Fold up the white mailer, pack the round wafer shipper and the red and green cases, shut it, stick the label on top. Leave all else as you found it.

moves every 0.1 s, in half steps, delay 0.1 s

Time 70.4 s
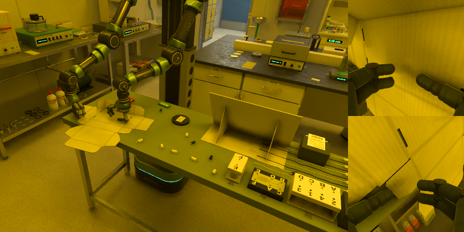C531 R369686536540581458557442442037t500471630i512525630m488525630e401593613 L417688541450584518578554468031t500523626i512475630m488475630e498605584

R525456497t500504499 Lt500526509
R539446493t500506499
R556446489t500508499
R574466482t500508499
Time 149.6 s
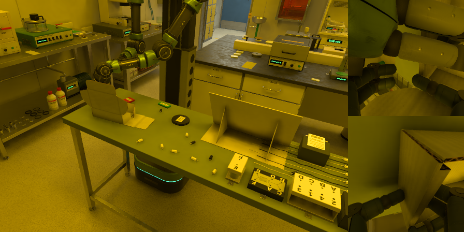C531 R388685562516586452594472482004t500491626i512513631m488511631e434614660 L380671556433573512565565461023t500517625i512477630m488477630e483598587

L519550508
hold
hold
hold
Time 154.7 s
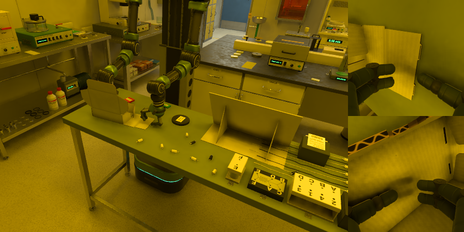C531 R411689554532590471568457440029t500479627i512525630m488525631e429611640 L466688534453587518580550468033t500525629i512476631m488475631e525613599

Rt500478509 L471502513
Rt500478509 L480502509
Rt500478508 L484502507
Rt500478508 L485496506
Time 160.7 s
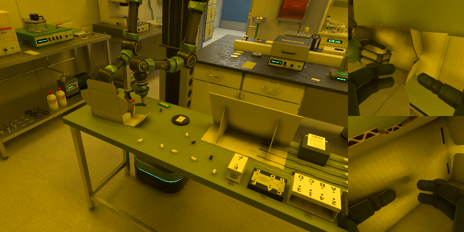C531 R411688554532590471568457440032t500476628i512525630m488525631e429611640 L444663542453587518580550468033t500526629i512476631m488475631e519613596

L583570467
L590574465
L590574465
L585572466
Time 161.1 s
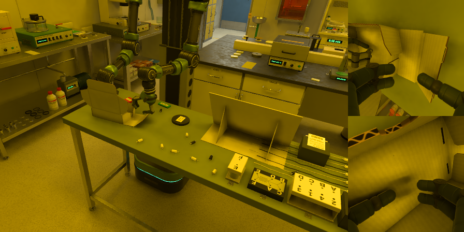C531 R411688553532590471568457440032t500476628i512525630m488525631e429611640 L459675537453586519580550468033t500526629i512476631m488475631e525613599

L555560477
L522546492
L497534500
L489530504
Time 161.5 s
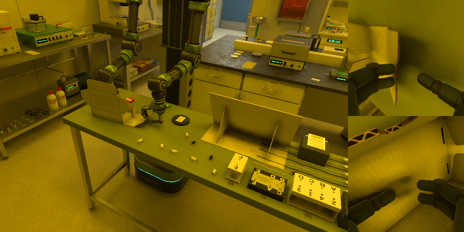C531 R411688553532590471568457440032t500476628i512525630m488525631e429611640 L468685533453586519580551468033t500526629i512476631m488475631e526613599

L481520508
L476510511
L470504512
L470502512
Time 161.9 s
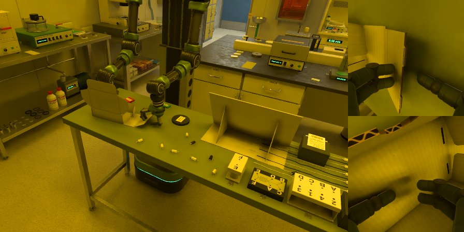C531 R411688553532590471568457440032t500476628i512525630m488525631e429611640 L465688534453587518580550468033t500525629i512475631m488475631e525613598

L478502508t500501501
L486500504
L493492502
Rt500477508 L494482501t500502502
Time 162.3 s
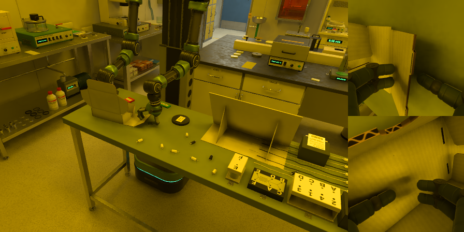C531 R411688554532590471568457440032t500476628i512525630m488525631e429611640 L462688536454587518580550468032t500525629i512475631m488475631e524613598

L493470502t500501501
L489460504
L479448506t500499499
L474444510
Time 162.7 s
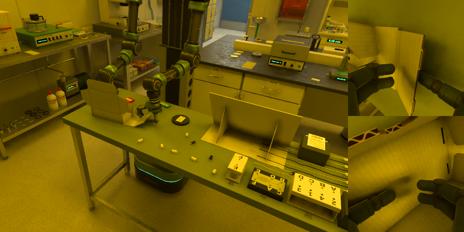C531 R411688554532590471568457440032t500476628i512525630m488525631e429611640 L461684536453587518580550468034t500527630i512475631m488475631e525613599

L479458506
L489478504
hold
hold
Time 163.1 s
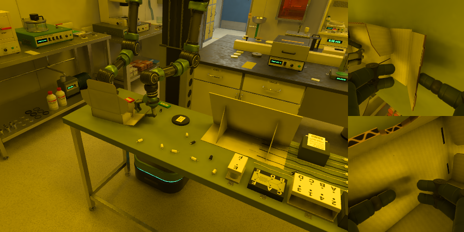C531 R411688554532590471568457440031t500476627i512525630m488525631e429611640 L458676537454587518580550468033t500526629i512475631m488475631e524613599

hold
L524512489
L546526481
L552544480
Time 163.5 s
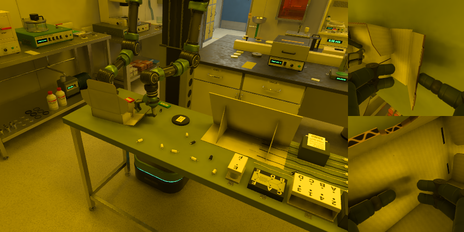C531 R411688554532590471568457440031t500476627i512525630m488525631e429611640 L460677536453587518580550468033t500526629i512475631m488475631e525613599

L537556486
L515552494
L499540502
L481524508
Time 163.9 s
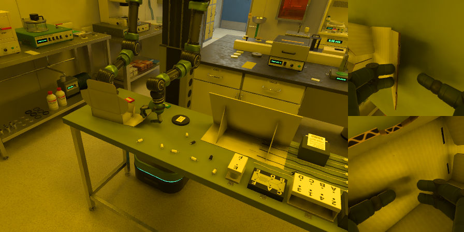C531 R411688554532590471568457440031t500476628i512525630m488525631e429611640 L466685534453586519580550468033t500526629i512475631m488475631e526613599

L469512513
L459504516
L456496516
L463478514
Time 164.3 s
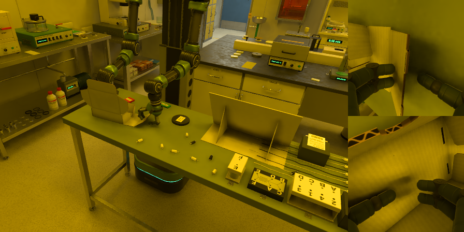C531 R411688554532590471568457440031t500476627i512525630m488525631e429611640 L461688536453587518580550468033t500526629i512475631m488475631e524613598

L470456512
L464438512
L449426518
L430424526
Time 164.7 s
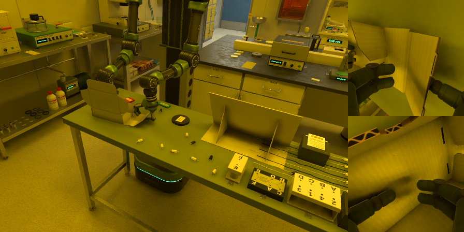C531 R411688554532590471568457440031t500476628i512525630m488525631e429611640 L455680538454587518580550468033t500526629i512475631m488475631e523613598

L414428533
L402440539
L400454537t500499500
L429474527
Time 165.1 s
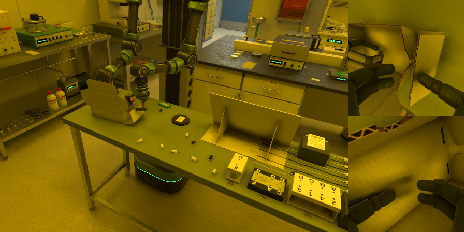C531 R411688554532590471568457440031t500476628i512525630m488525631e429611640 L442668543454587518581550468034t500527630i512475631m488475631e518612596

L463488514
Rt500476508
hold
L500502500
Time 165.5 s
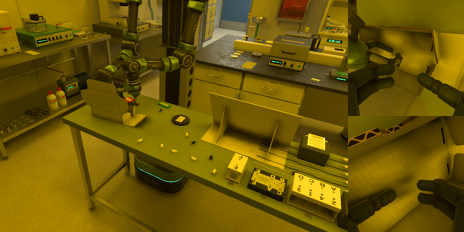C531 R411688554532590471568457440031t500477627i512525630m488525631e429611640 L433665547454587518580550468033t500526629i512475631m488475631e513611594

L503500500
L516494493
L534486487
L550486479
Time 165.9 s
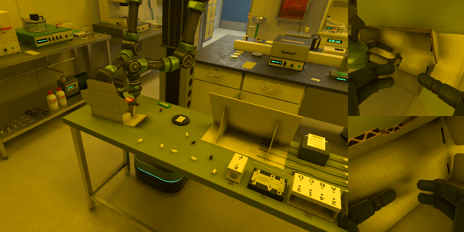C531 R411688554532590471568457440031t500477627i512525630m488525631e429611640 L434664547453587518580550468033t500526629i512475631m488475631e514611594

L555490477
L539496483
L519500492
L504500498
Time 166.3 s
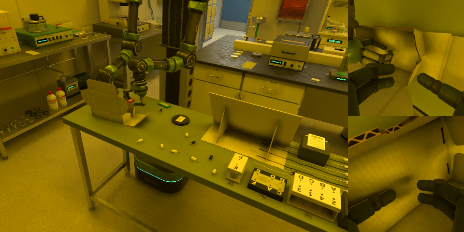C531 R411688554532590471568457440031t500476628i512525630m488525631e429611640 L443662543453586518580550468033t500526629i512475631m488475631e519612596

hold
hold
Rt500475508 L531528487
L563554474
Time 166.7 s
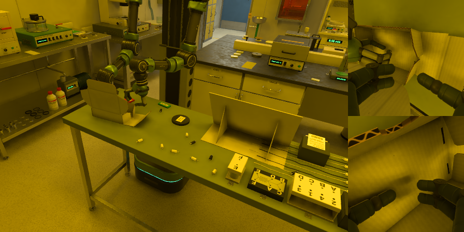C531 R411688554532590471568457440031t500477627i512525630m488525631e429611640 L445663542453587518580550468033t500526629i512475631m488475631e519612596

L586572467500498500500
L590574465
L592576466
L585572466
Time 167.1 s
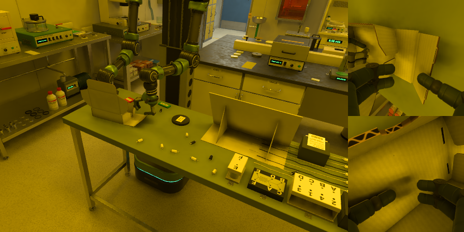C531 R411688554532590471568457440031t500476628i512525630m488525631e429611640 L461676536453586518580551468033t500526629i512475631m488475631e525613599

L556560479
L522544492
L497534500
L487530503
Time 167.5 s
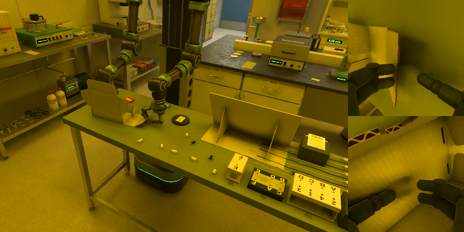C531 R411688554532590471568457440031t500476628i512525630m488525631e429611640 L468686533453586518580550468033t500526629i512475631m488475631e526613600

L479520506
L476510511
L470504512
L470502512
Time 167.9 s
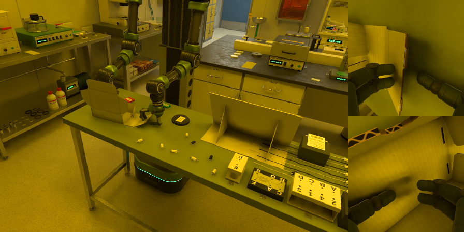C531 R411688554532590471568457440031t500476628i512525630m488525631e429611640 L464688535453587518581550468032t500525629i512475631m488475631e525613599

L478502508t500501501
Lt500502501
L494492501
L496482502
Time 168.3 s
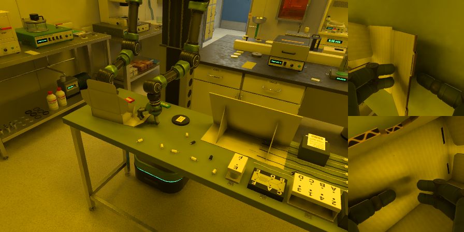C531 R411688554532590471568457440031t500476628i512525630m488525631e429611640 L462688536453587518581550468032t500525629i512475631m488475631e524613598

L493470502
L489460504
L479448506
L475444508t500499500
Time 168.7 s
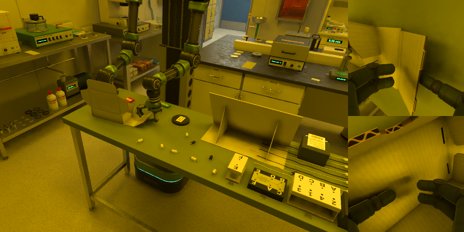C531 R411688554532590471568457440031t500476628i512525630m488525631e429611640 L460681536453587518581550468034t500526630i512475631m488475631e525613599

Rt500474507 L479458506
hold
hold
hold
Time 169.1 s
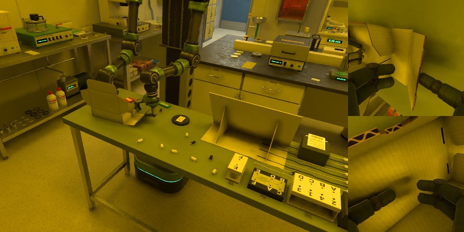C531 R411688553532590471568457440032t500476627i512525630m488525631e429611640 L458676537453587518581550468033t500526630i512475631m488475631e524613599

hold
L519498492t500495500i500505500m500505500
Rt500475508 L541496484
L555494477503500505500t500495500i500505500m500505500
Rt500476508 L553496476505500509500t500494500i500505500m500505500
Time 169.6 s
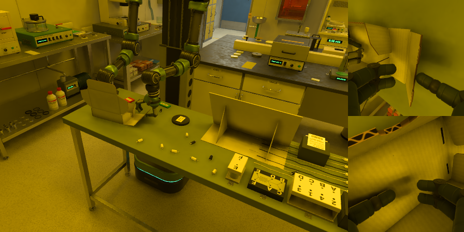C531 R411688553532590471568457440032t500476628i512525630m488525631e429611640 L462675535453586518580550468026t500522630i512479631m488479631e526613600

L543502476506500512500t500499500i500501500m500501500
L534512481504500511500t500495498i500503499m500503499
L527528486504500508500t500496500i500503500m500503500
L522542489502500507500t500496498i500502499m500503499
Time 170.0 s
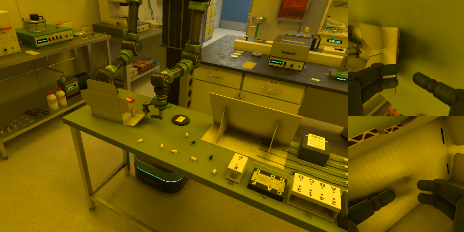C531 R411688553532590471568457440032t500476628i512525630m488525631e429611640 L470676531447582521576557470018t500518629i512482630m488482630e527614600

L518558491502500507500t500492495i500506497m500506497
L513568493502500507500t500499500i500502500m500502500
L508552496t500495498i500504499m500504499
L503526500500498503500t500501503i500501502m500501502
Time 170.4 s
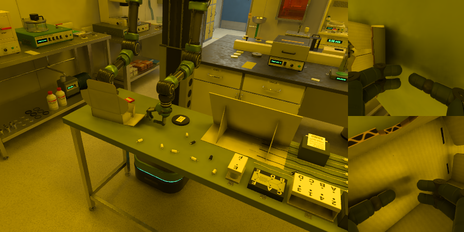C531 R411688553532590471568457440032t500476628i512525630m488525631e429611640 L473686530443579523574561471009t500512627i512486629m488486629e527613599

Rt500477508 Lt500497499i500502499m500502499
Lt500492495i500507497m500507497
L497500500t500499500i500501500m500501500
L496500499t500504503i500499502m500499502
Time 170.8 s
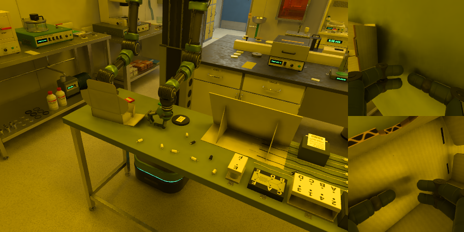C531 R411688553532590471568457440032t500476628i512525630m488525631e429611640 L474688530442578522573562472000t500507625i512490628m488490628e527613599

L486502504
L475502508t500508503i500494502m500494502
L469486513t500514501i500487501m500487501
L466468513t500516500i500484500m500484500
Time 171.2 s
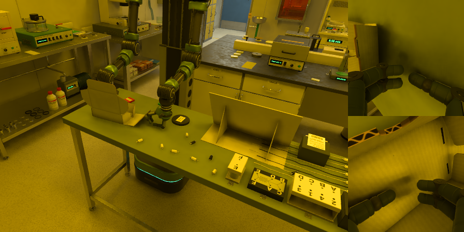C531 R411688553532590471568457440032t500476627i512525630m488525631e429611640 L471688531442579522573562472011t500515629i512486631m488486631e527613599

L467460515t500513500
L468462518i500492500
Rt500477508 L466466519
L465468521
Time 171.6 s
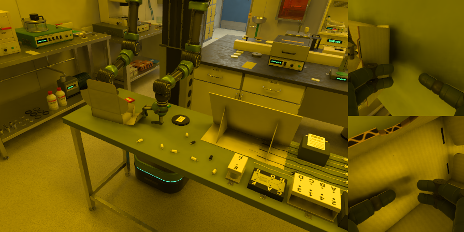C531 R411688553532590471568457440032t500476628i512525630m488525631e429611640 L466681534442579522573562472039t500529630i512473631m488473630e527614600

L460468524i500498500
L457470527
L453480526i500498500
L450488524
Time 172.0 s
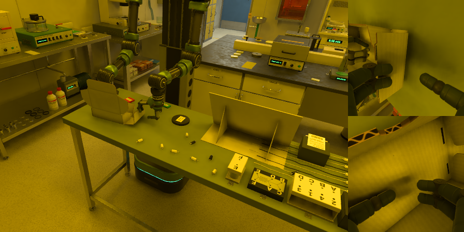C531 R411688553532590471568457440032t500476627i512525630m488525631e429611640 L459676538442579522573562472040t500529630i512472630m488472630e527614601

L444496524497500500500
L440498526493500502500
L435500532486500504500
Rt500478508 L431502537481500508500
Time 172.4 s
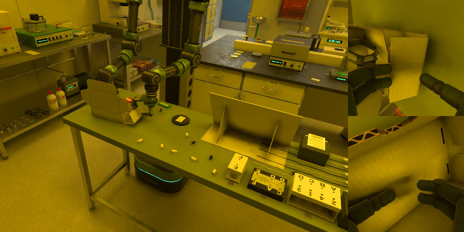C531 R411688553532590471568457440032t500476627i512525630m488525631e429611640 L449675542442579520573561470041t500530630i512471630m488472630e526614601

L426504540476502511500i500501500
L429506537471500510500t500498500i500503500m500501500
L449508525468498502500t500496498i500503499m500503499
L473508514465494489500t500491496i500506498m500507498
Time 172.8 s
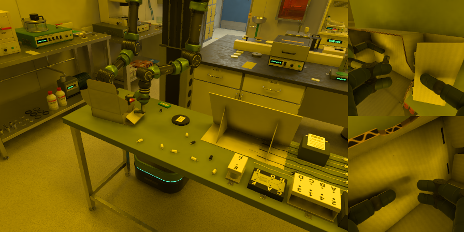C531 R411688554532590471568457440031t500476627i512525630m488525631e429611640 L437675549438578507570559460040t500529629i512472630m488472630e527614604

L489510504465490482500t500486493i500510496m500511496
L497512500466488478500t500486493i500511496m500511496
L500512497466488475500t500488495i500511497m500511497
L498512496469486475500t500490497i500509498m500509498
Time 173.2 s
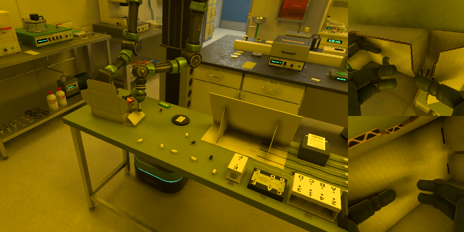C531 R411688554532590471568457440031t500476627i512525630m488525631e428611640 L436677549447584487578542453016t500515622i512482627m488483627e526614605

L498520496476488475500t500508507i500496504m500495504
Rt500477508 L498530496485490480500t500512510i500494505m500493505
L500534497493494487500t500516510
L503536500t500512508i500499502m500498502
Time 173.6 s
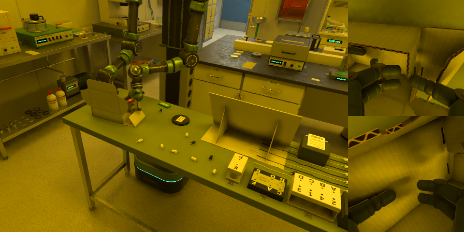C531 R411688554532590471568457440031t500477627i512525630m488525631e428611640 L435680548461587471586524454017t500516626i512481630m488482630e520613603

L508542496t500511507
L512544494t500502505i500504500m500504500
L518538494t500498503i500505500m500505500
Rt500475508 L511518493503502505500t500494499i500505500m500505500
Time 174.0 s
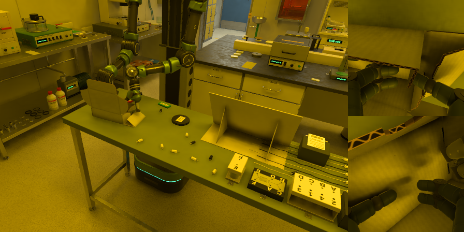C531 R411688554532590471568457441030t500478627i512525630m488525631e428611640 L435685549464588469587520455020t500518631i512482631m488481631e519613602

L505506497503502505500t500493499i500505500m500505500
L501502498503502505500t500494499i500505500m500505500
L500502500502502504500t500495500i500505500m500505500
L500500500t500495500i500505500m500505500
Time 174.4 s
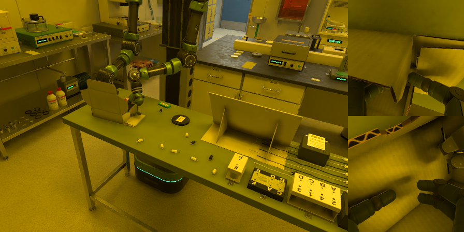C531 R411688554532590471568457440031t500477627i512525630m488525631e429611640 L437687548461588471586523455004t500509629i512488631m488488631e521613603

L501500498500502503500i500505500m500505500
Rt500475508 L501500498502502504500t500501500i500503500m500501500
Lt500494495i500505496m500505496
L501502498500500503500t500488490i500509493m500509493
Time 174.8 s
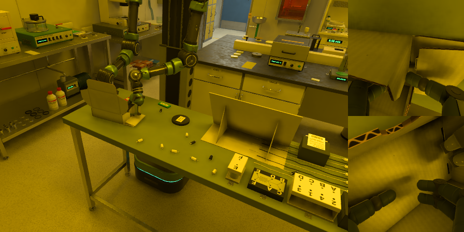C531 R411688554532590471568457440031t500477627i512525630m488525631e429611640 L437687548459587472585525454000t500507630i512491632m488491632e522613603

L501500498500500503500t500483486i500513491m500513491
L501500498500502503500t500485488m500512493
L501498498502502504500t500486490
L503498500i500515491m500508495
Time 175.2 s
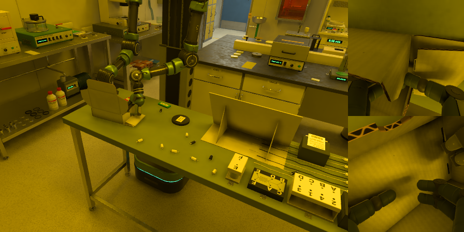C531 R411688554532590471568457440031t500477627i512525630m488525631e429611640 L437687547457586473584527454000t500504626i512491630m488496628e523613604

Lm500506496
Li500516491
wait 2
L499494502502502501500t500493496i500509496m500503498
L497490503503504503500t500500499i500501500m500501500
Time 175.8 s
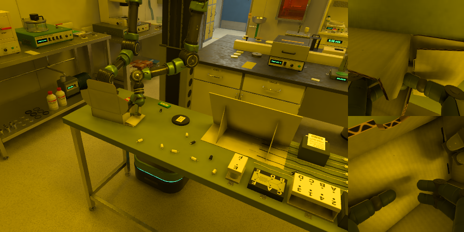C531 R411688554532590471568457440031t500477627i512525630m488525631e429611640 L437687547456586474584528454000t500504627i512490630m488496629e523614604

L495484503505504504500t500501500i500499500m500499500
L495482503505504504500t500500499i500500499m500500499
L497480503509504508500t500501500i500499499m500499499
L500482500516506508500t500502500i500498499m500497499
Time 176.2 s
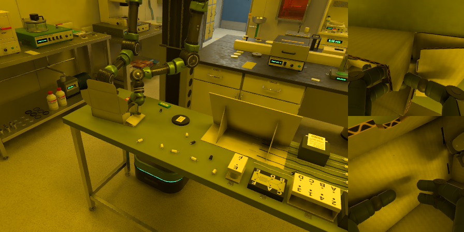C531 R411688554532590471568457440031t500477627i512525630m488525631e429611640 L437684548454586477582531453000t500505627i512489631m488495629e524614604

Rt500474507 L501482498522506510500t500514501i500489499m500486500
L503482497524506512500t500522501i500478499m500475500
L503484497524506512500t500537505i500474508m500468504
L504484495522506510500t500543511i500477514m500468512
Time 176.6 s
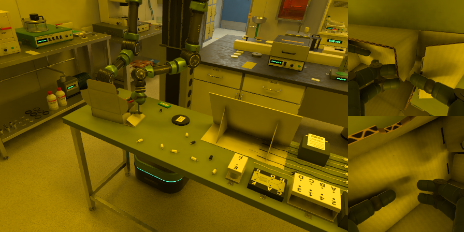C531 R411688553532590471568457440032t500476627i512525630m488525631e429611640 L437680548447584492578545456031t500521627i512471632m488475630e526614604

L506484492522506510500t500541512i500488511m500483512
L512488489522504508500t500539509m500494508
L519494487523504506500t500538504m500502503
L524494483523504506500
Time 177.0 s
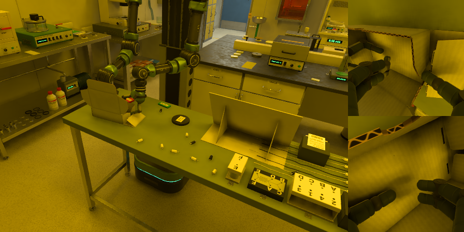C531 R411688554532590471568457441031t500477627i512525630m488525631e428611639 L435676548442581503573555459060t500535639i512459643m488457642e525614603

Rt500474508 L539494477523502503500
L552494470521500496500t500533498
L562500465519500492500t500534498
L567508465519500492500t500537497
